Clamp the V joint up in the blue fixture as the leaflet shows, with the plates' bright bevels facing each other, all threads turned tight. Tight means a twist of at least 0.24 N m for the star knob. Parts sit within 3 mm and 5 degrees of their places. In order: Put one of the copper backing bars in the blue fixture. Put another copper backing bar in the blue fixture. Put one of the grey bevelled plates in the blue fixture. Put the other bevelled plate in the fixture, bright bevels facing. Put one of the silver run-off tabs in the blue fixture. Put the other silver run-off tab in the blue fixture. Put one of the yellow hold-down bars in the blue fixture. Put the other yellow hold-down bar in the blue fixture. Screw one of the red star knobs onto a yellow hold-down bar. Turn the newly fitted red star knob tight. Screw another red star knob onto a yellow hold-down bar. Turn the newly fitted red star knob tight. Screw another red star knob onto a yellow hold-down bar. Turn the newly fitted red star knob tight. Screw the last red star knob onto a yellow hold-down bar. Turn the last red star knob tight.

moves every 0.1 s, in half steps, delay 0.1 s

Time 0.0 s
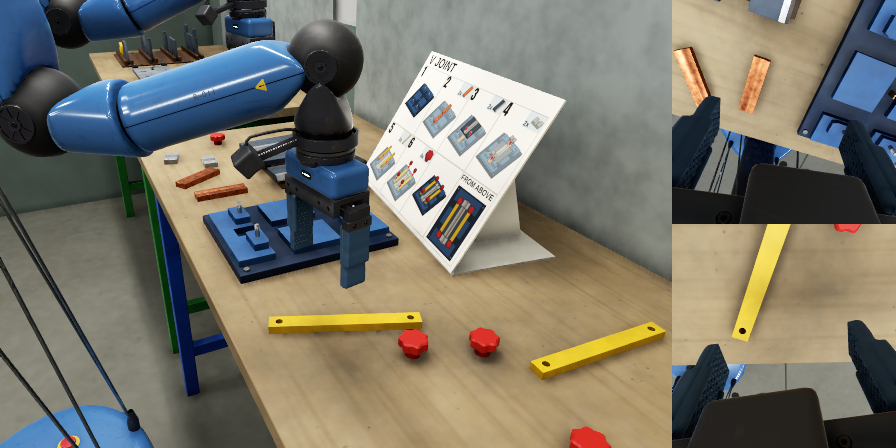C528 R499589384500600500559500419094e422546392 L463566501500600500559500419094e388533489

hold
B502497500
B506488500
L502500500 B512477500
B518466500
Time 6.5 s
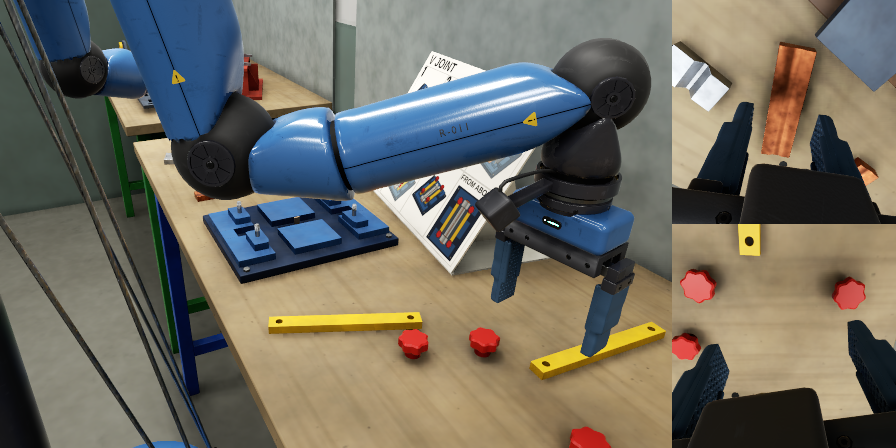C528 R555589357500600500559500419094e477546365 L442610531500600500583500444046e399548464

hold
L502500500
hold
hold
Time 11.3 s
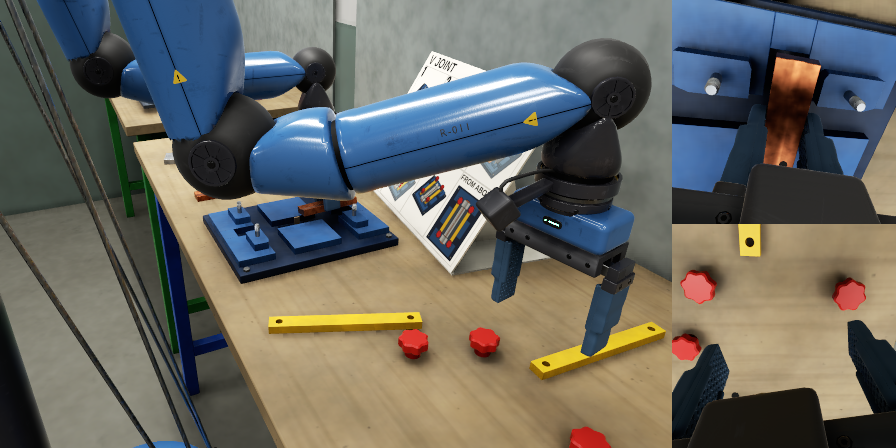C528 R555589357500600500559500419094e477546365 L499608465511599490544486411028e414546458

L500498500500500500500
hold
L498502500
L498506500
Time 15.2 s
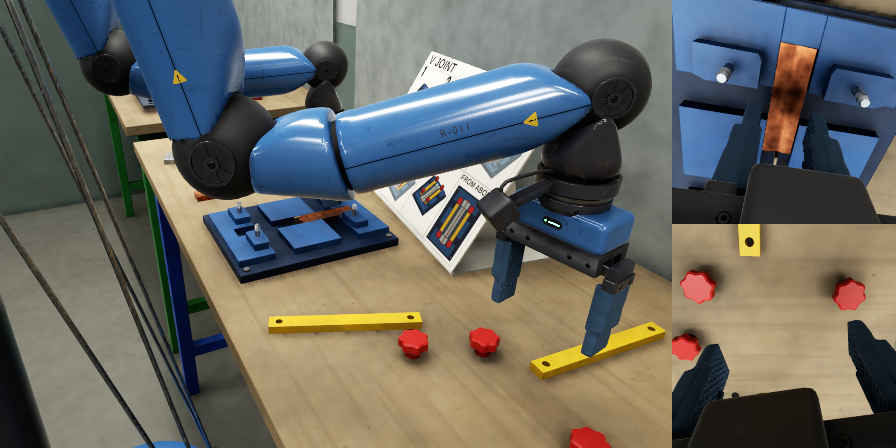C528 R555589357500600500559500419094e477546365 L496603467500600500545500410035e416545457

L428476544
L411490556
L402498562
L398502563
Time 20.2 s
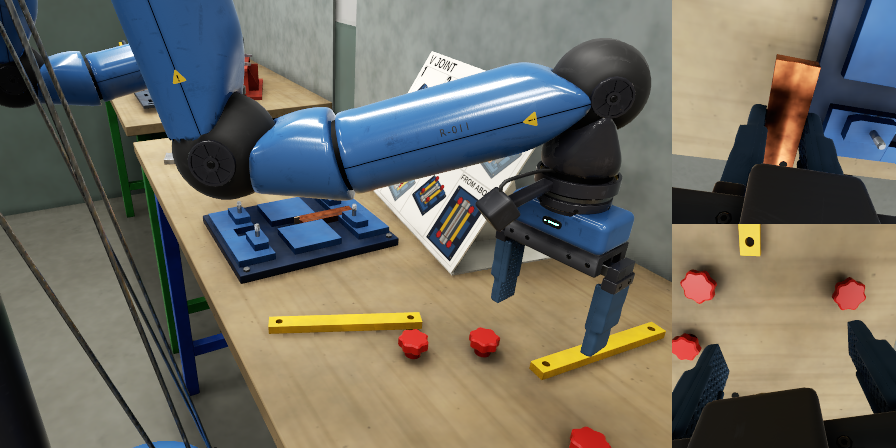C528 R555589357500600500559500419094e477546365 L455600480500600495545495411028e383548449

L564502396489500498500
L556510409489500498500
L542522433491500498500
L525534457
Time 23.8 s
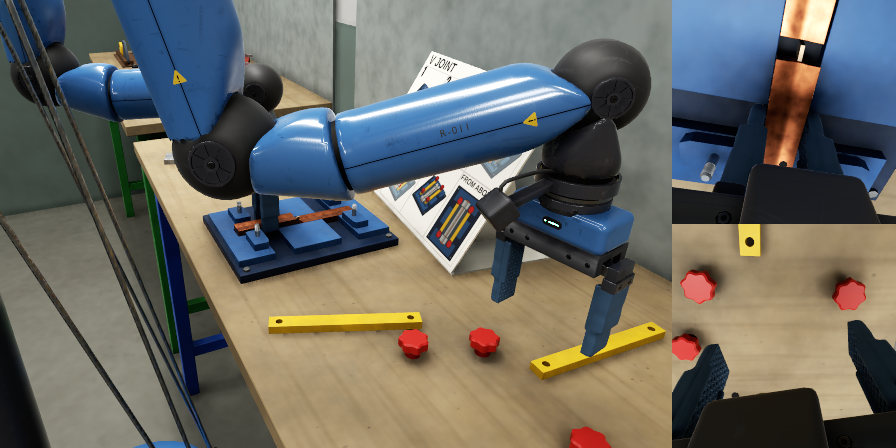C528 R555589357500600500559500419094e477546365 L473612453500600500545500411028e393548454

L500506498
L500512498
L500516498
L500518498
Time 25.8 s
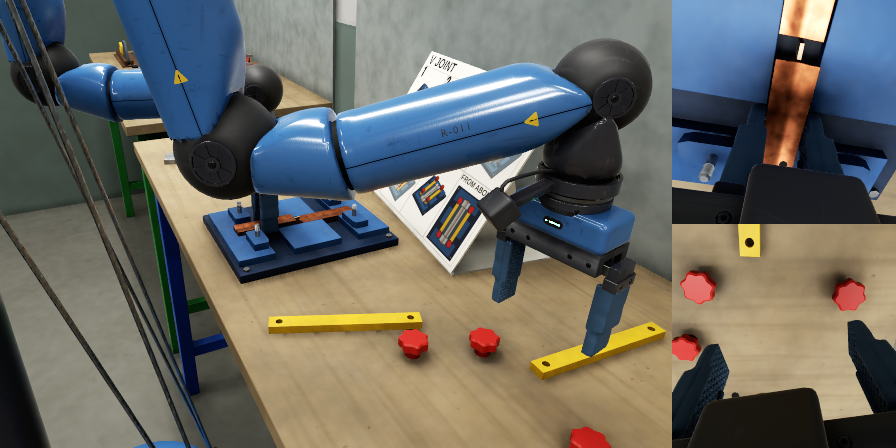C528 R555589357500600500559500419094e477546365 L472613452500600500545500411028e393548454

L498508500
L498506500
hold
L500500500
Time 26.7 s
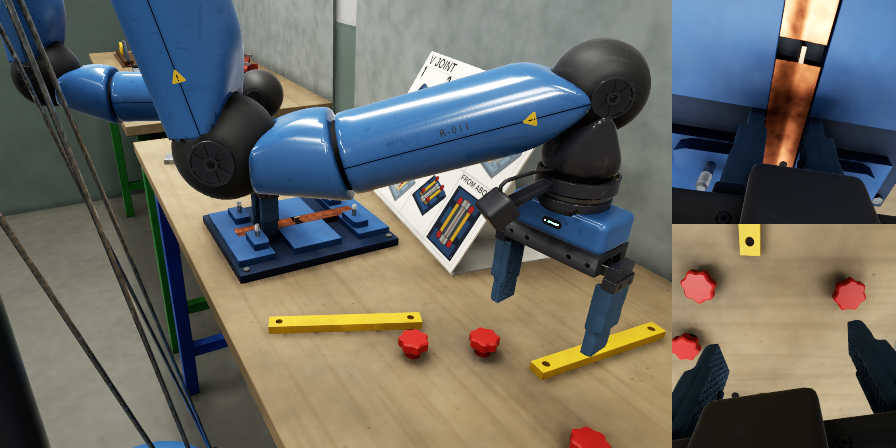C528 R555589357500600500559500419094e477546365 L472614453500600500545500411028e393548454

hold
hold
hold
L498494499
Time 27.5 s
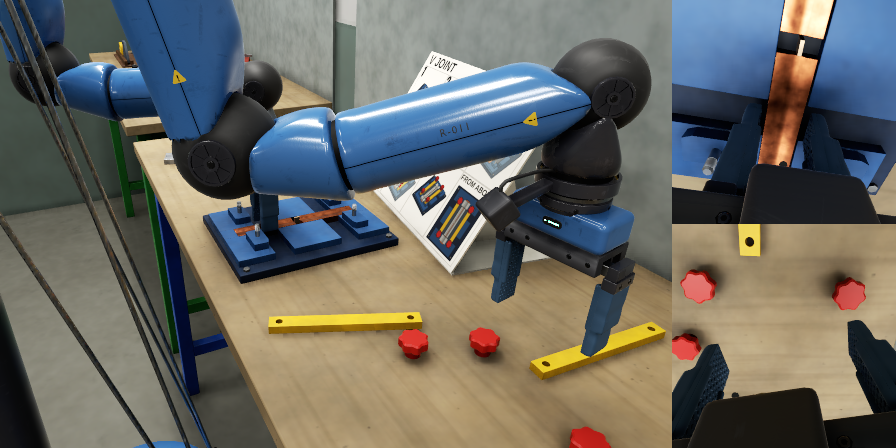C528 R555589357500600500559500419094e477546365 L472609453500600500545500411035e392548454

L507450537
L512464567500498500500
L516480595
L520492612
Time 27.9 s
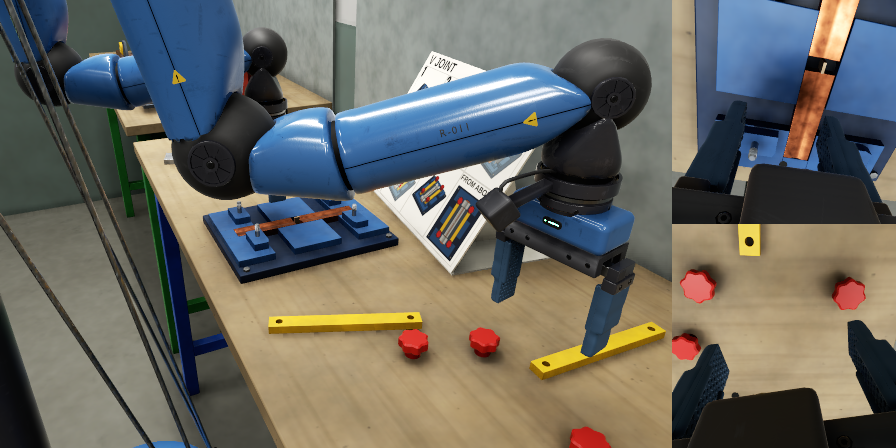C528 R555589357500600500559500419094e477546365 L475599467500600499545499411071e396548455

L523500622500498500500
L523504624
L523508624502498501500
L523512624
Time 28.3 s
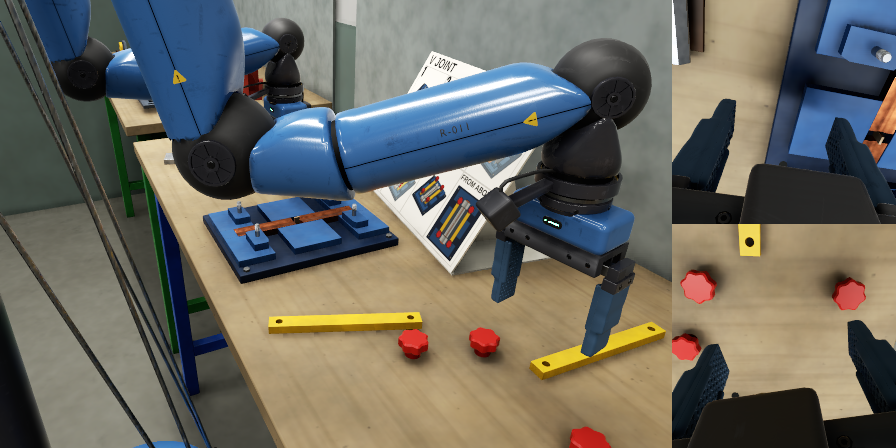C528 R555589357500600500559500419094e477546365 L480600494500600499546499411072e408547461

L523518624502498500500
L521522614
L517526599502498500500
L513524573
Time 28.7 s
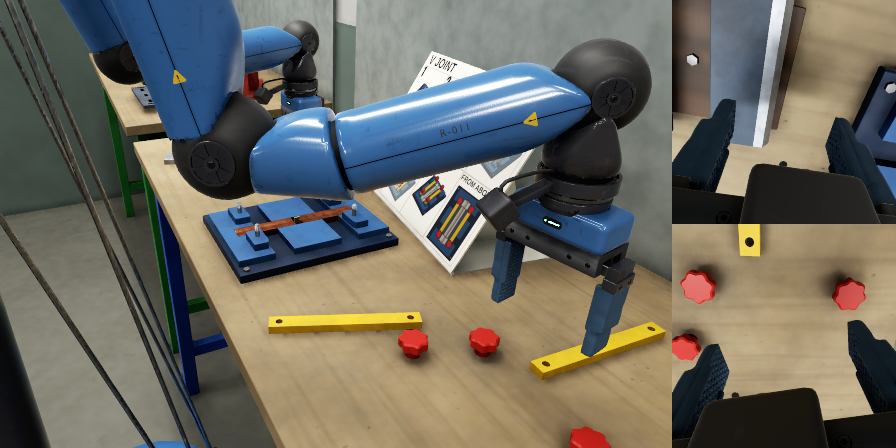C528 R555589357500600500559500419094e477546365 L485605519500600499548499412072e420542473

L508518543
L503512520
L501504506
hold
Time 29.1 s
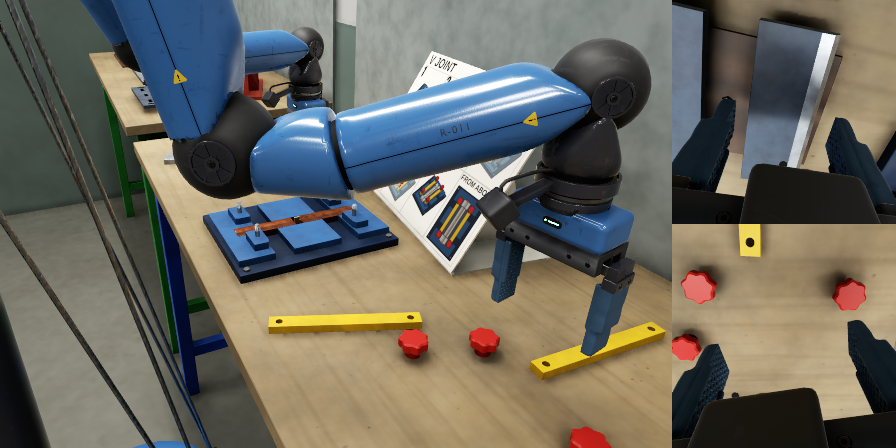C528 R555589357500600500559500419094e477546365 L486608525500600499548500412072e423540477

L500500500
hold
hold
L498506499
L493512496
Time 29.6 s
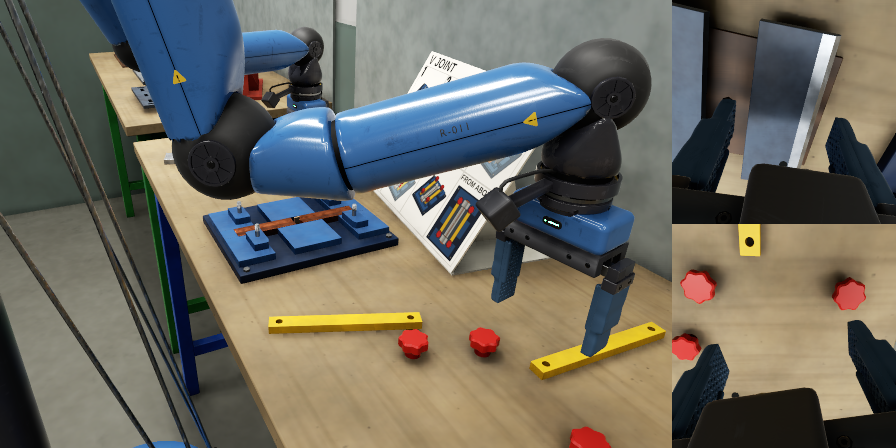C528 R555589357500600500559500419094e477546365 L486608525500600500548500412072e423540477

L492522494
L493528496
L495524497
L498516499
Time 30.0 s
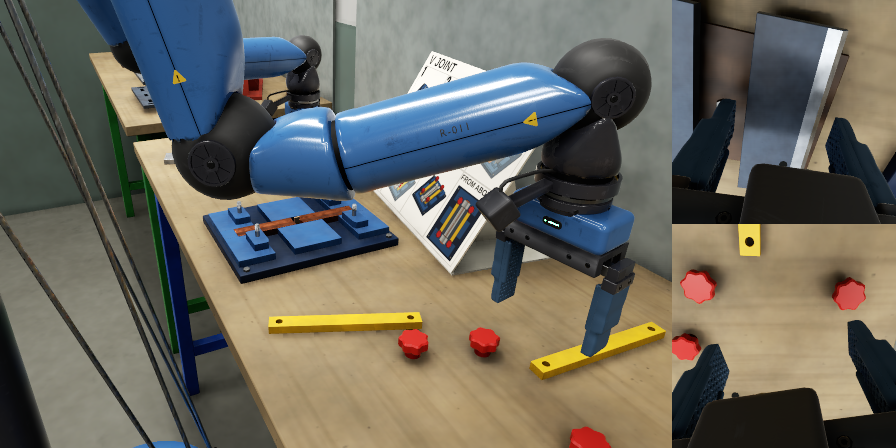C528 R555589357500600500559500419094e477546365 L485612524500600500548500412072e422540477

L500508500
L500502500
hold
L500498500500500500460
L500500500500500500460
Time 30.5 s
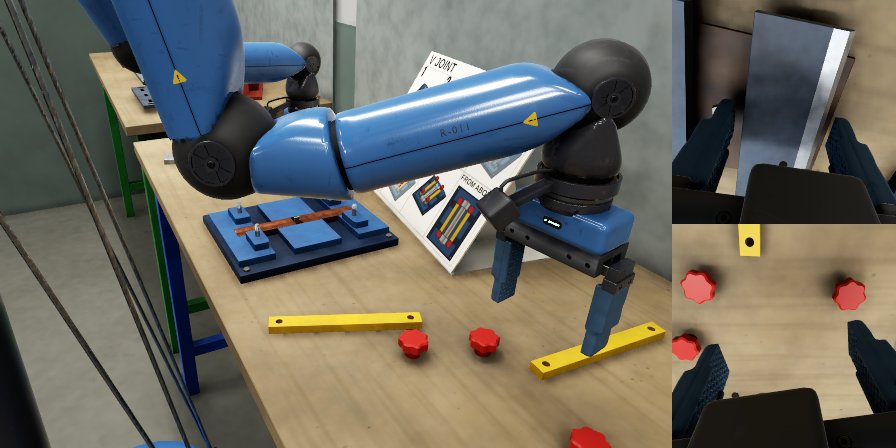C528 R555589357500600500559500419094e477546365 L485615524500600500548500412072e422540477

L500500500500500500460
L500500500500500500460
L500500500500500500490
L500500500500500500490
L500500500500500500490
hold
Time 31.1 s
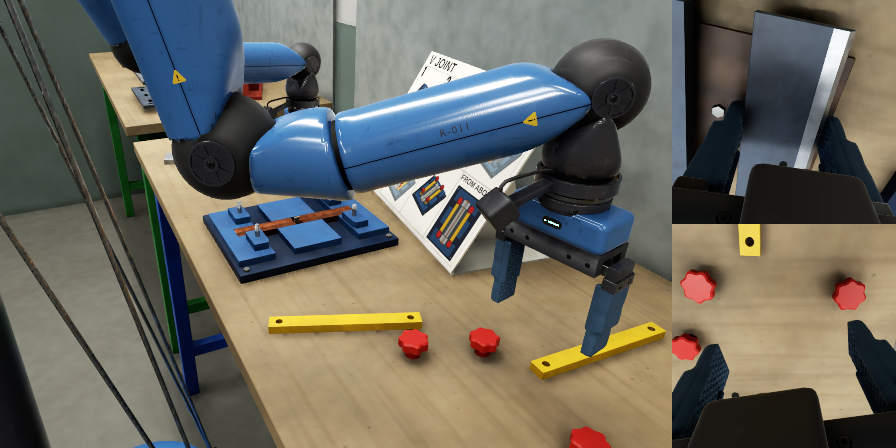C528 R555589357500600500559500419094e477546365 L485615524500600500548500412058e422540477

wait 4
L500490500
L500476498
L499456494
L496442484
L491438463
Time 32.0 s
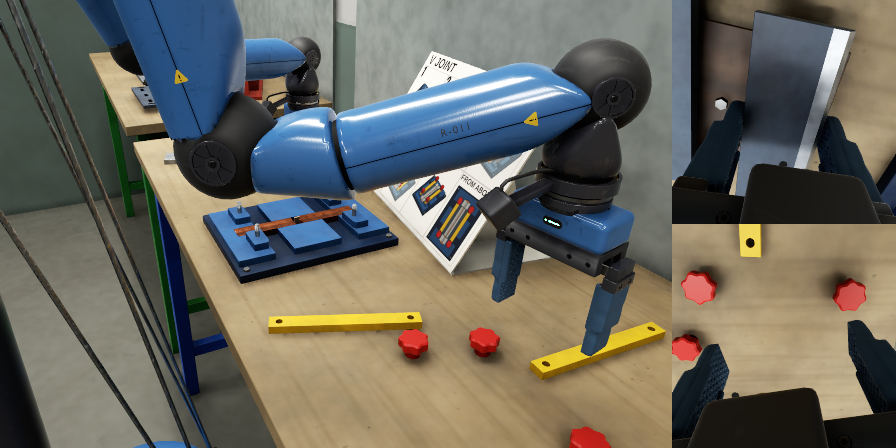C528 R555589357500600500559500419094e477546365 L484611524500600500548500412058e421541476

L485448438
L478466415500502500500
L474478399500504500500
L472488391
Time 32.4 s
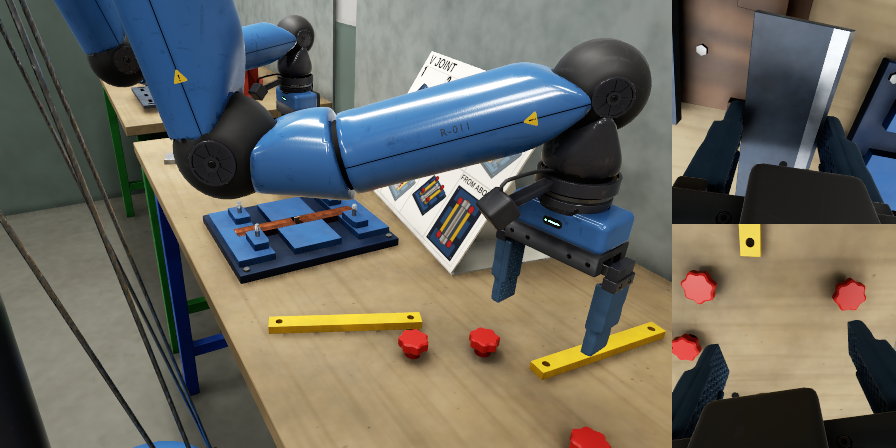C528 R555589357500600500559500419094e477546365 L481601511500600500547500412058e414545468

L473494393500502500500
L476506409500502500500
L483520430498502500500
L490534457
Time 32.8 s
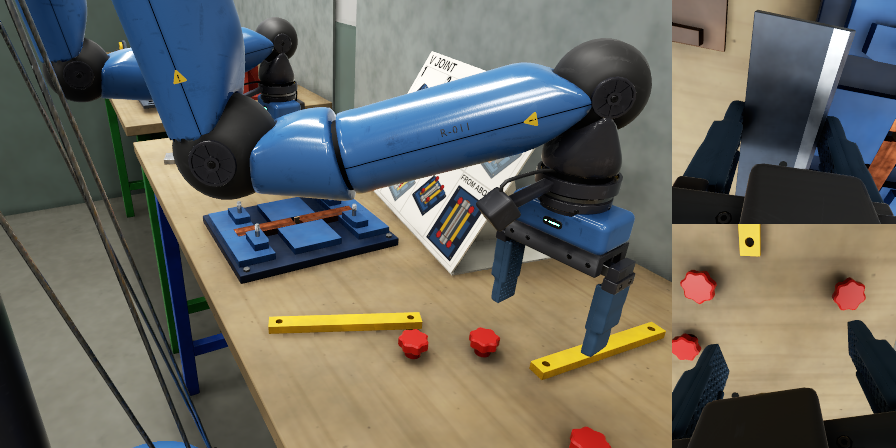C528 R555589357500600500559500419094e477546365 L475601487500600500545500411058e400548457

L495540479
L498532492
L500520498
L500506500
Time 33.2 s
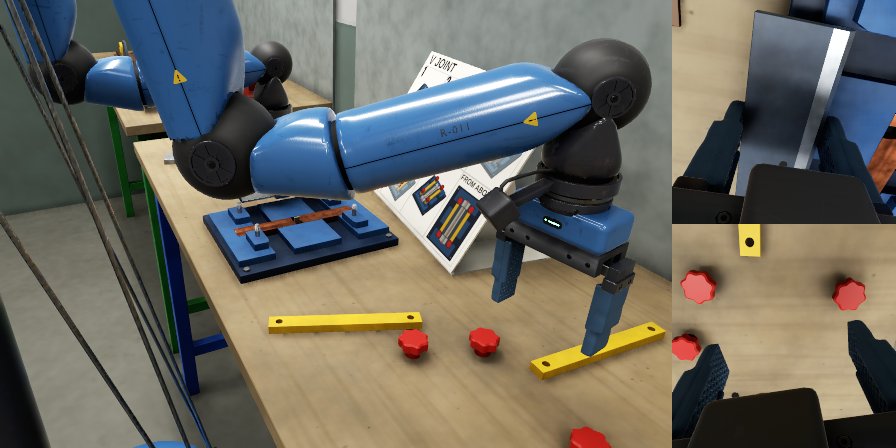C528 R555589357500600500559500419094e477546365 L474610482500600500545500411058e398548456

hold
L500494498
hold
hold
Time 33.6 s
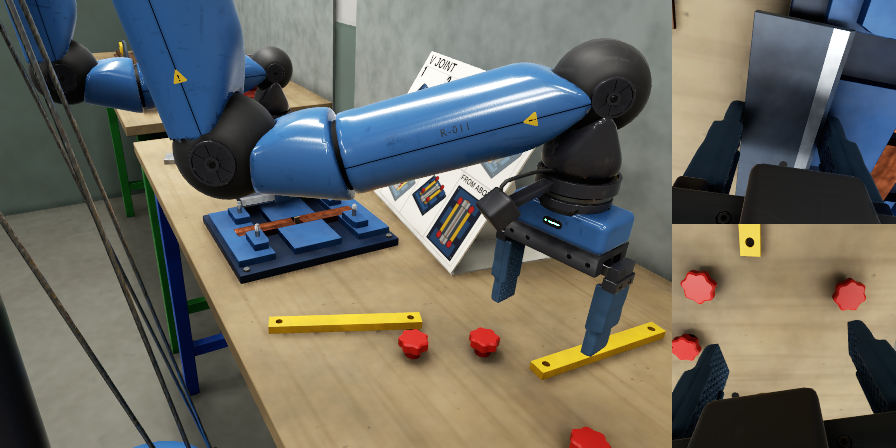C528 R555589357500600500559500419094e477546365 L474610482500600500545500411058e398548456

hold
L501498496
L504500491502502500500
L509498479
L515496470
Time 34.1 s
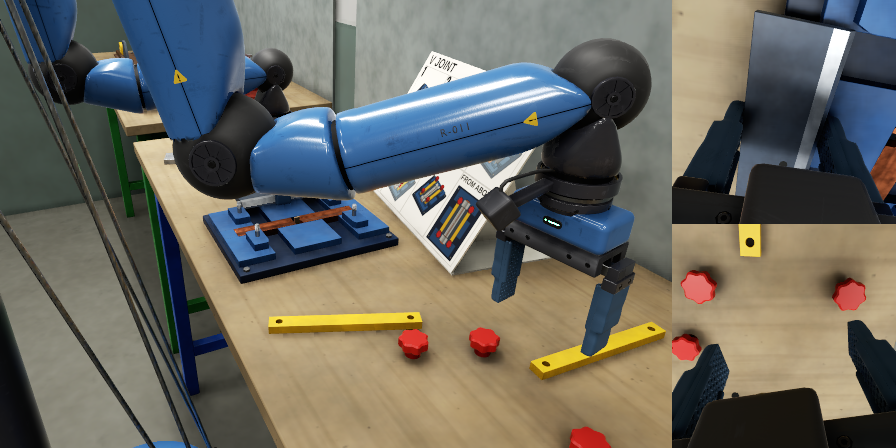C528 R555589357500600500559500419094e477546365 L474611481500600500544500410058e399548456

L518496465
L518496463
L516496465
L515496470
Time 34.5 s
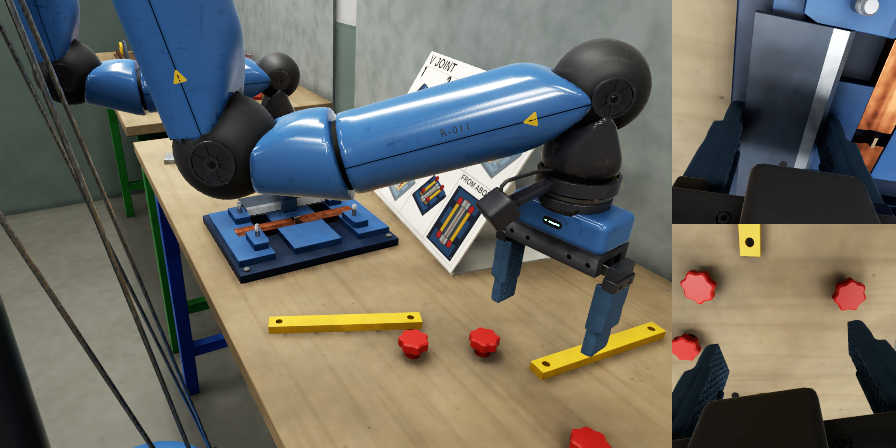C528 R555589357500600500559500419094e477546365 L478612474500600501544501410058e400548456

L509496479
L504498489
hold
hold
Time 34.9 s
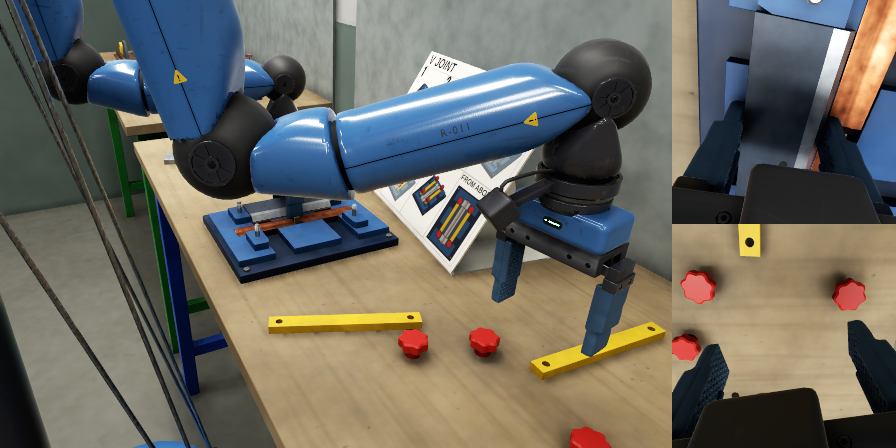C528 R555589357500600500559500419094e477546365 L480612469500600500544500410058e402548456

hold
L500502500500500500510
L500502500500500500507
hold
hold
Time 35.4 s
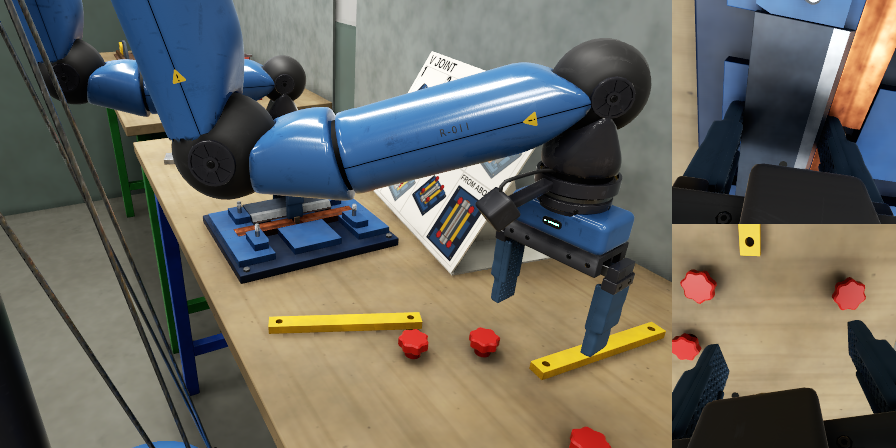C528 R555589357500600500559500419094e477546365 L480612469500600500544500410067e402548456

L498500500496500499500
L500496498488500495500
L500490498484500492500
L501486496479500489500
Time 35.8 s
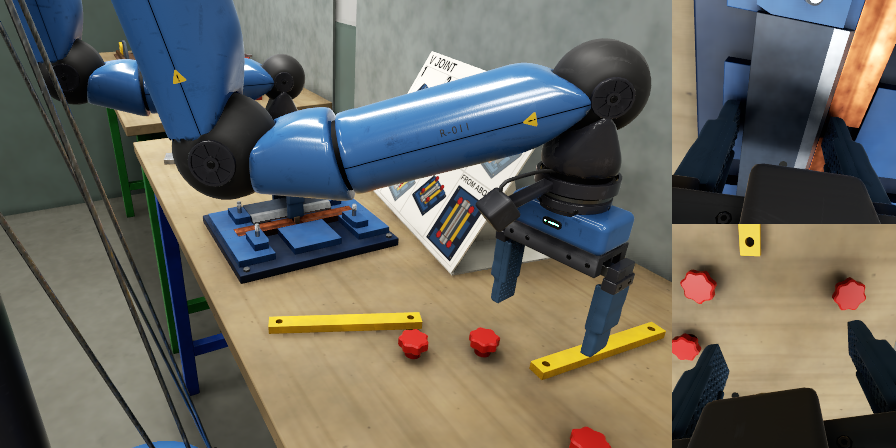C528 R555589357500600500559500419094e477546365 L480611469502600496544496411065e401548456

L504488491483500490500
L507494486493500496500
L508498482
L510500481
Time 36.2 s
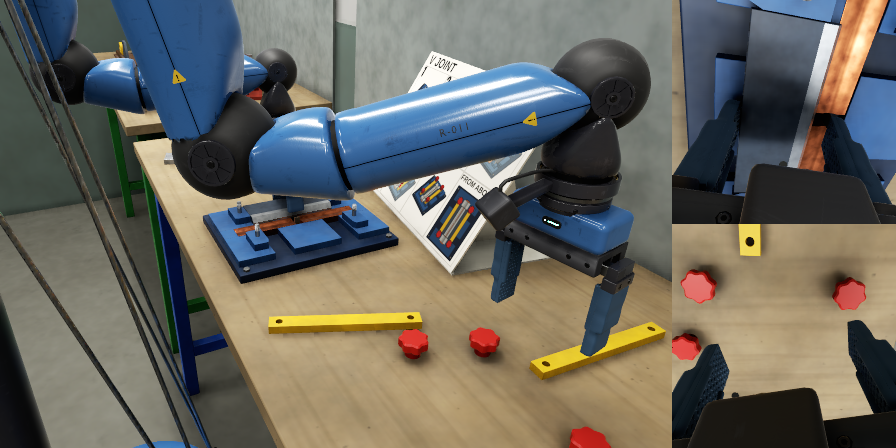C528 R555589357500600500559500419094e477546365 L481609468508599485544483412065e399548456

L509500486
hold
hold
hold
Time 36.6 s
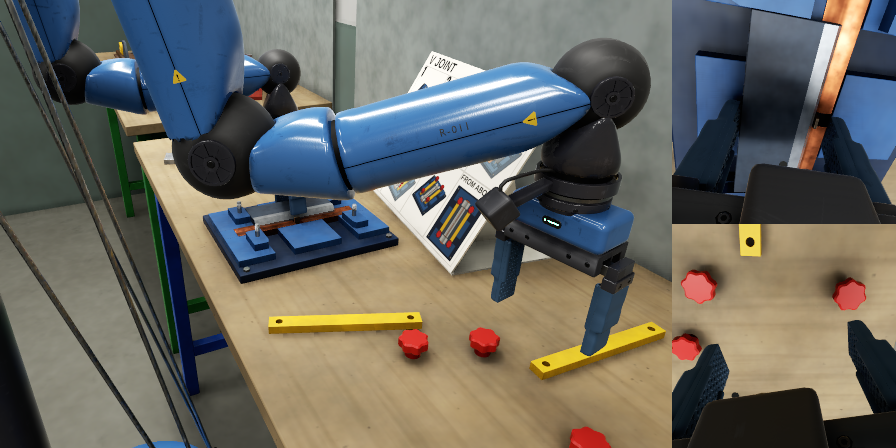C528 R555589357500600500559500419094e477546365 L482609465507599485544484412065e400548456

hold
L500494498
L500486500
L497472507
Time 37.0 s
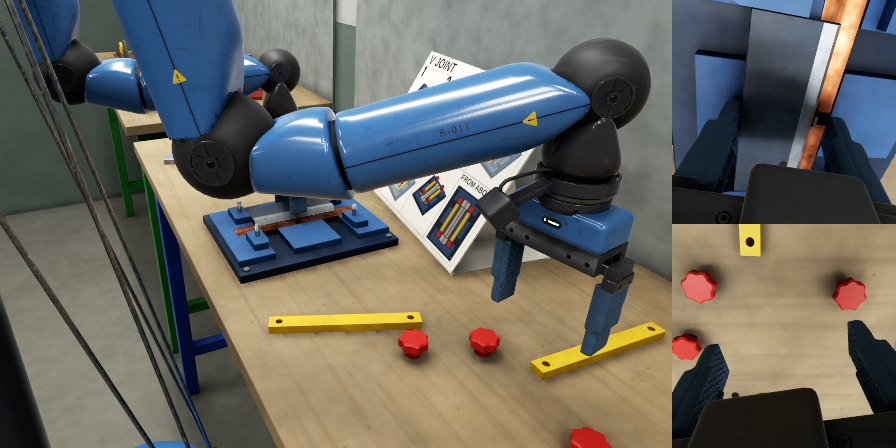C528 R555589357500600500559500419094e477546365 L482608465508599485544483412065e400548456

L496462517500500500507
L491462539500498502500
L486468563502498501500
L484482590505498503500
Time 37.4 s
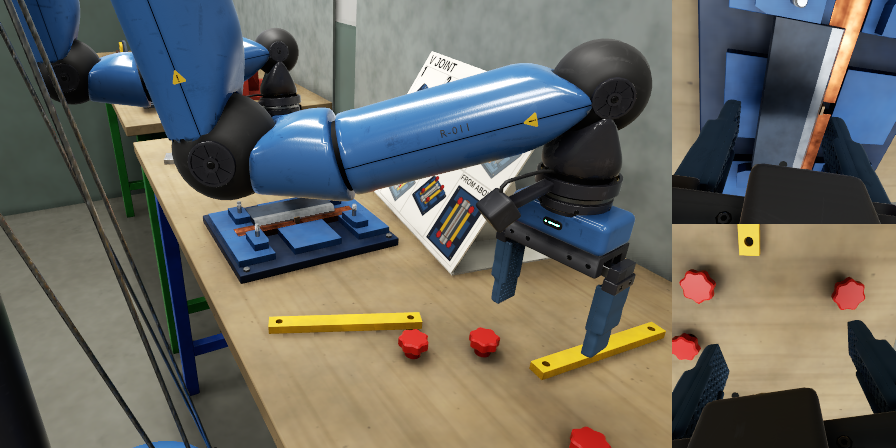C528 R555589357500600500559500419094e477546365 L480600473507599486545484412065e400548457

L481494609505496503500
L479502618505496503500
L477506621507498504500
L478508622507498504500
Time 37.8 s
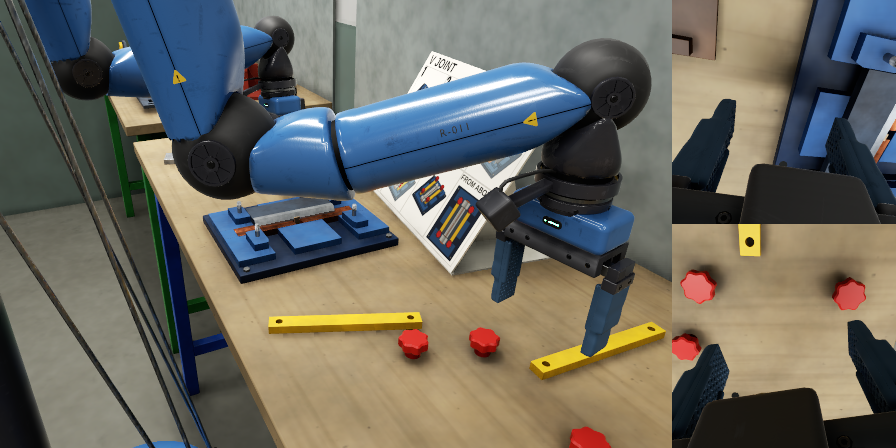C528 R555589357500600500559500419094e477546365 L476600499505599489547488412072e406547462

L478510622507496503500
L477510621507496503500
L477510621507496504500
L478510622507496504500
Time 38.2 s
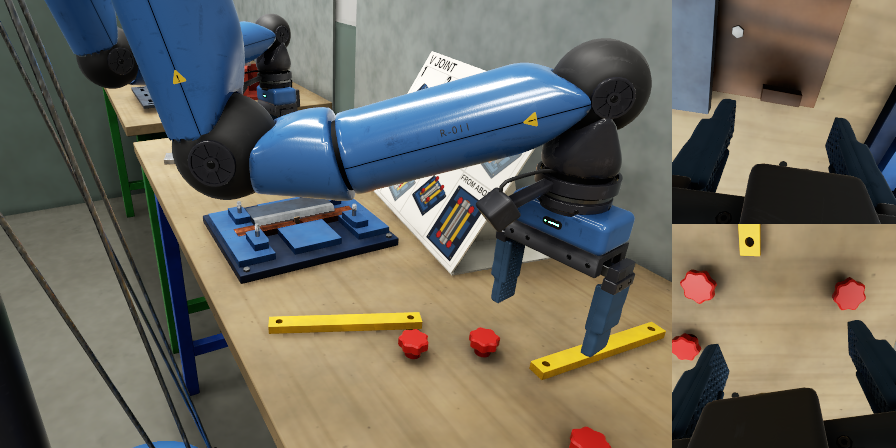C528 R555589357500600500559500419094e477546365 L472602522504600493549492413072e411545470

L478510622507498504500
L478510622507496503500
L479510618507496503500
L482512605507498503500
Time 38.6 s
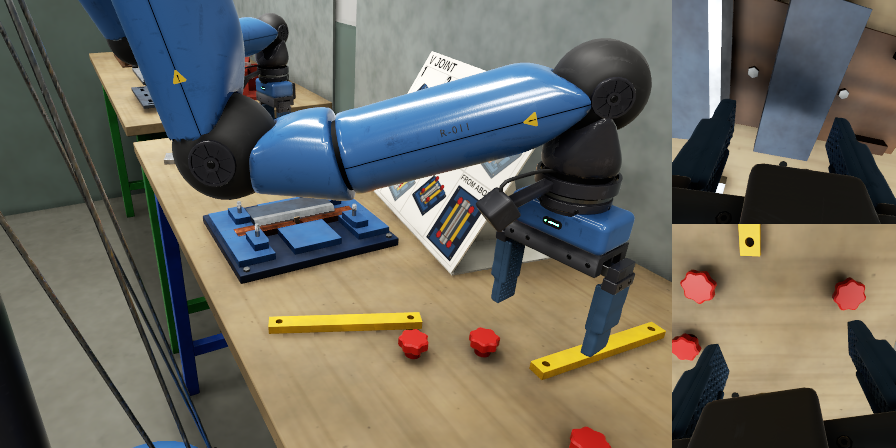C528 R555589357500600500559500419094e477546365 L467604553501600497552497415072e419537490

L484514588505498503500
L489514558
L495510530504500501500
L498506511
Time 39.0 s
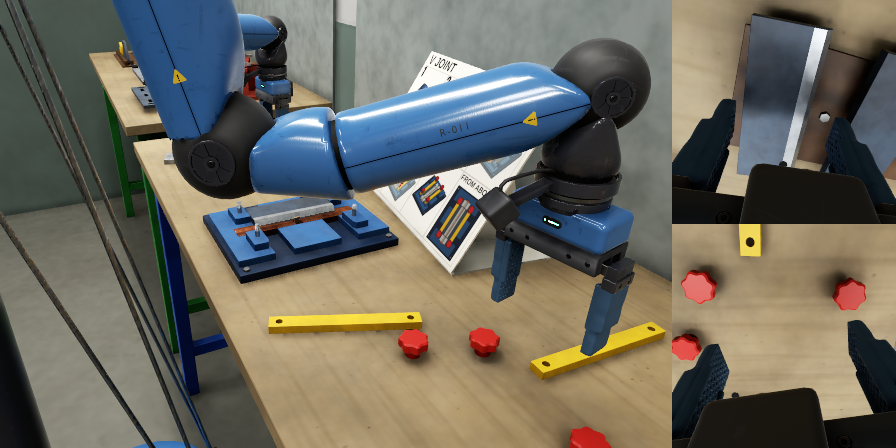C528 R555589357500600500559500419094e477546365 L464607566500600499553499415072e422530501

hold
hold
hold
L497506497
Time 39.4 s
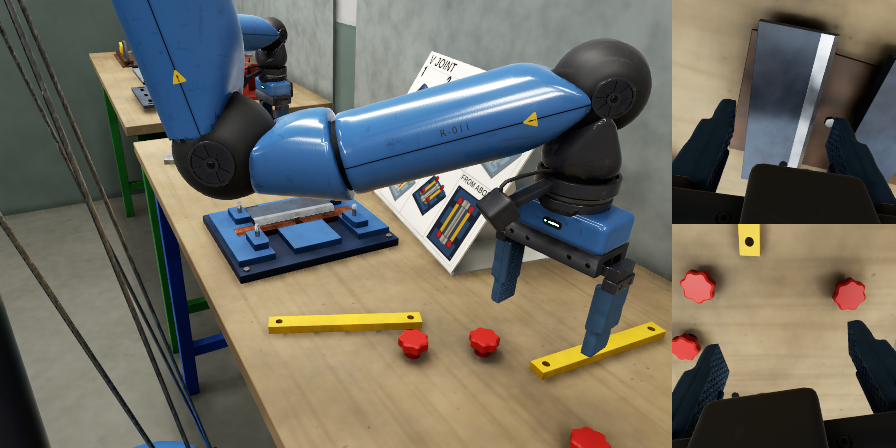C528 R555589357500600500559500419094e477546365 L464608567500600501553500415072e423529501

L493514496500498500500
L492522494
L493528496
L495524497
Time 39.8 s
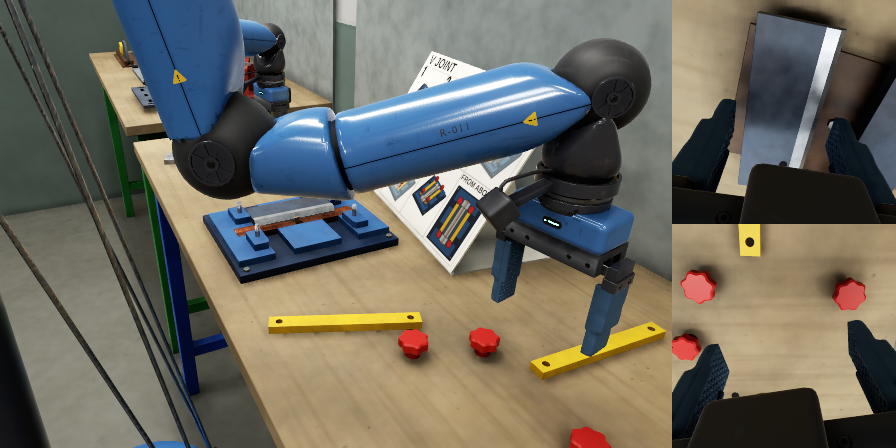C528 R555589357500600500559500419094e477546365 L463613566500600500553500415072e422529501

L500516500
hold
hold
L500500498
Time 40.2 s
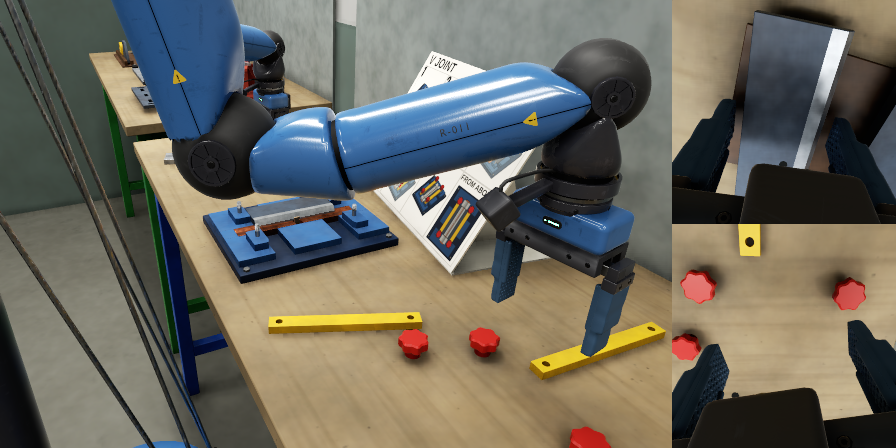C528 R555589357500600500559500419094e477546365 L463615566500600501553500415072e423529502

L498500499498500500460
L498500500498500500460
L500500500500500500460
L502500500500500500460
L500500500500500500460
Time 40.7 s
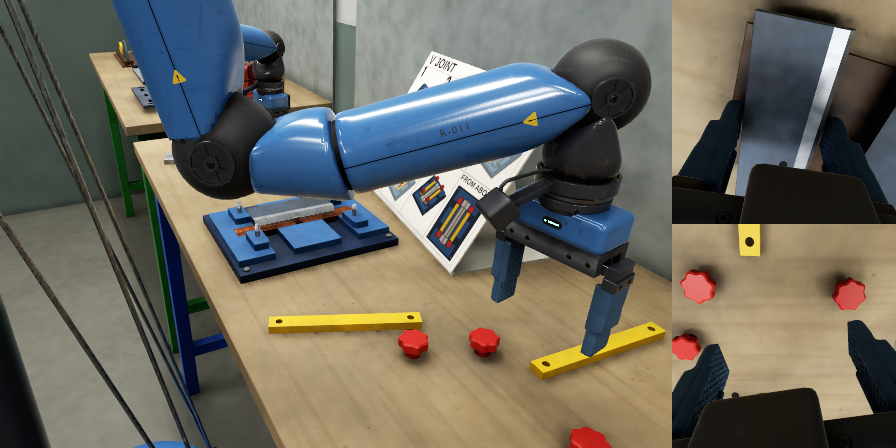C528 R555589357500600500559500419094e477546365 L463615566500600500553500415058e423528502

L500500500500500500490
L500500500500500500490
L500500500500500500490
hold
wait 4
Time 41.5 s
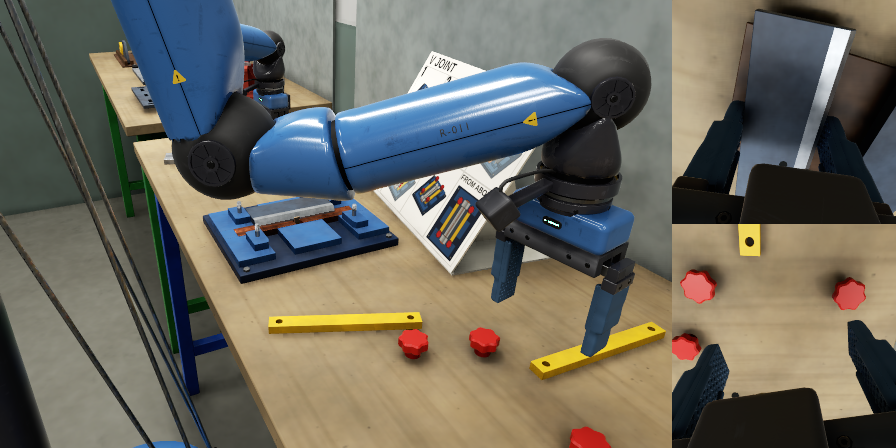C528 R555589357500600500559500419094e477546365 L463615566500600500553500415058e423528502

L500488500
L501474498
L504454493502506500500
L507442478502516500500
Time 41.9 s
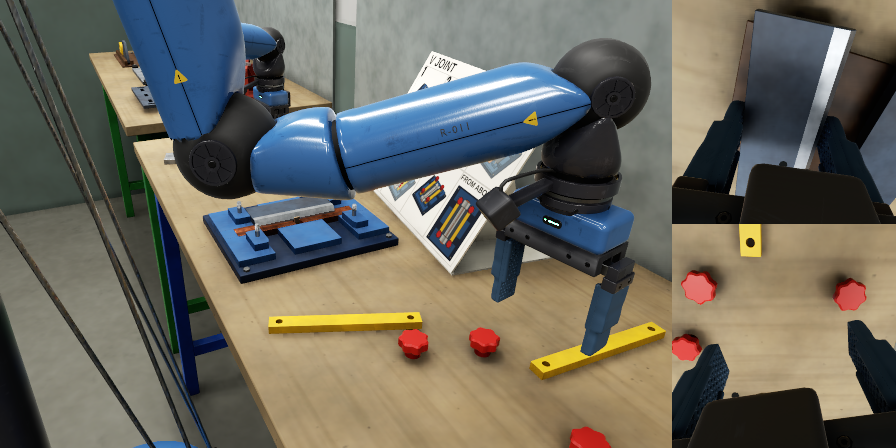C528 R555589357500600500559500419094e477546365 L463610565500600500552500414058e422531499

L513442450500536500500
L521456423500554500500
L527474399500570500500
L530486386500580500500
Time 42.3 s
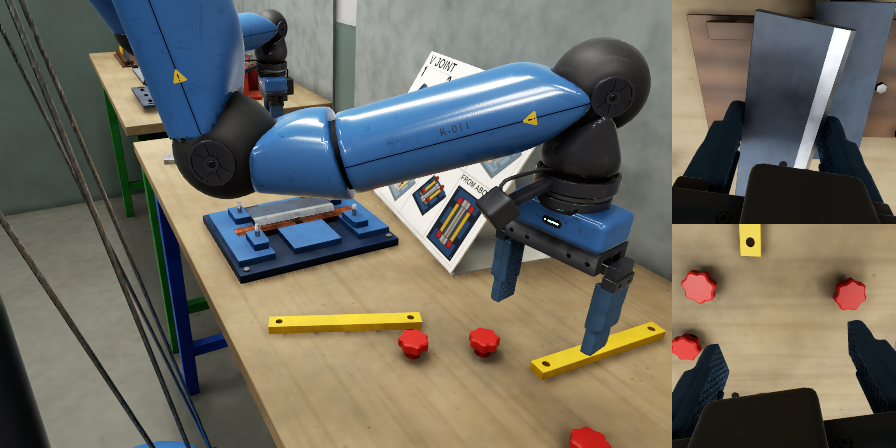C528 R555589357500600500559500419094e477546365 L467602549500600500515500401058e418539486

L531490380500584500500
L533490379498586500500
L533490379498586500500
L533490381500586498500
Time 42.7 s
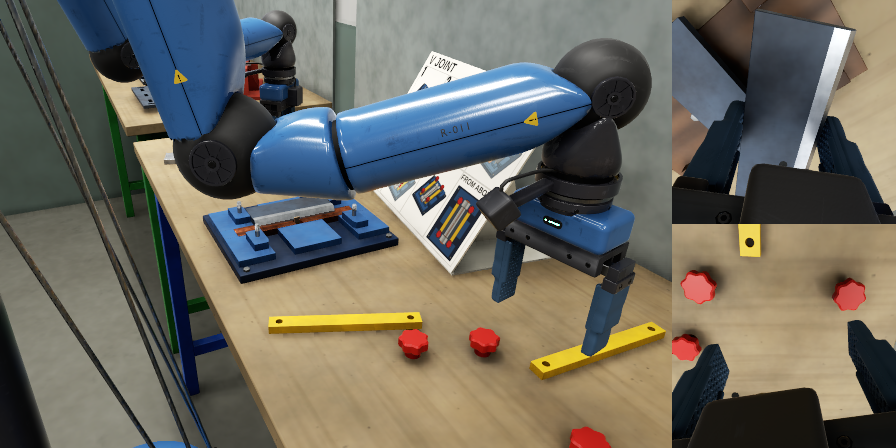C528 R555589357500600500559500419094e477546365 L474600523499600500451500413058e413544471

L533492379500586498500
L533492379500586500500
L533492381500586500500
L533494381498586500500
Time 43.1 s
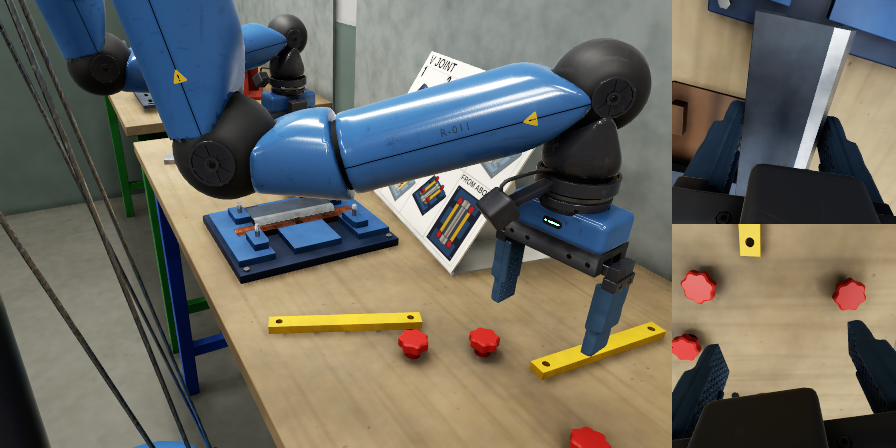C528 R555589357500600500559500419094e477546365 L481599496500600501408500461058e409547462

L533496379498586500500
L533496379500586498500
L535496379500586498500
L535494379498584500500
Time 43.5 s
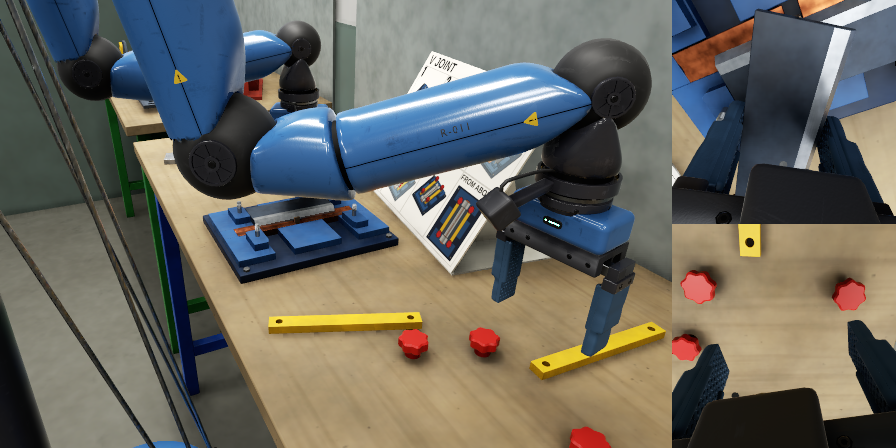C528 R555589357500600500559500419094e477546365 L487599473500600501402500519058e408547458

L535494379498584500500
L534498383500584498500
L530506394500576498500
L525516414498562500500
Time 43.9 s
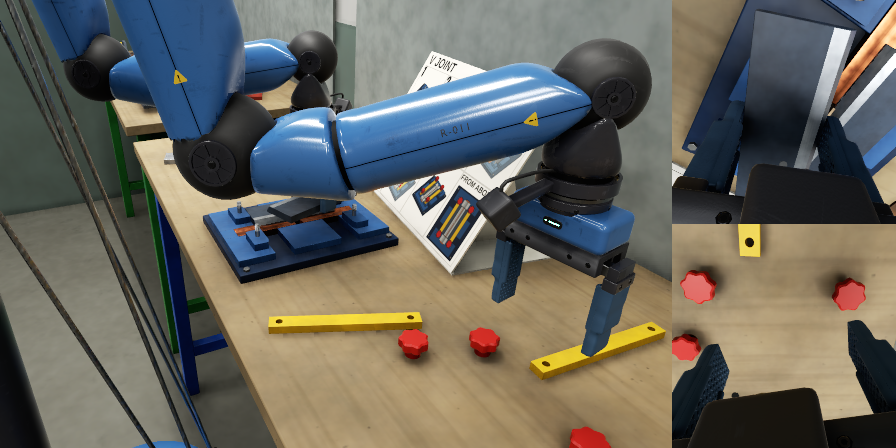C528 R555589357500600500559500419094e477546365 L494600444500600501438499578058e415546452

L517530442498540500500
L509538469500520498500
L505532486500508498500
L501522498
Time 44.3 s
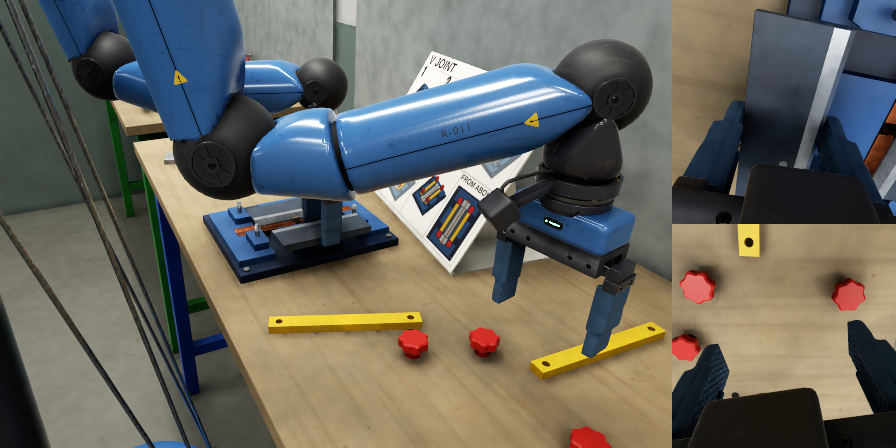C528 R555589357500600500559500419094e477546365 L497609436500600500455500589058e418545449

L500508500
hold
hold
L499498502
L494502508500502500500
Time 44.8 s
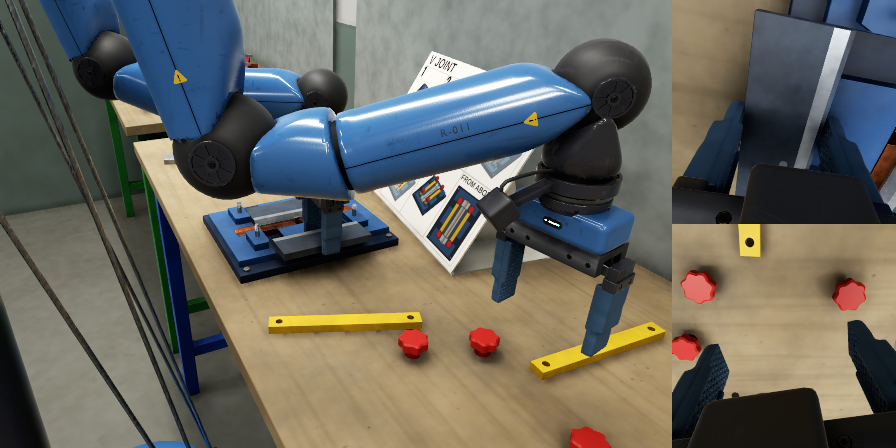C528 R555589357500600500559500419094e477546365 L497610436500600500455500589058e418545449

L488500519
L485498530
L480496536
L478496536
